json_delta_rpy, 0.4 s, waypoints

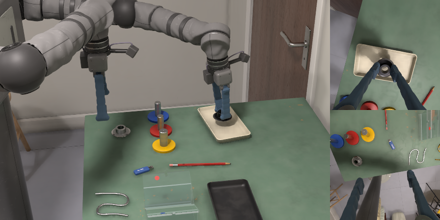R 400 -115 199, 0 0 -100, 20 -98 0, 124. L 721 111 55, 10 5 -99, 40 -92 -1, 31. Camera 738 -1375 936, -11 85 -51, 99 12 -3

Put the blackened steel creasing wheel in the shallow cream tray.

{"right": {"position": {"x": -0.2, "y": 0.0, "z": 0.1}, "rotation": {"roll": 0.1, "pitch": 0.0, "yaw": 0.0}}, "left": {"position": {"x": 1.0, "y": -0.2, "z": -6.1}, "rotation": {"roll": 0.0, "pitch": -0.3, "yaw": 0.0}, "grip": 0.00}}
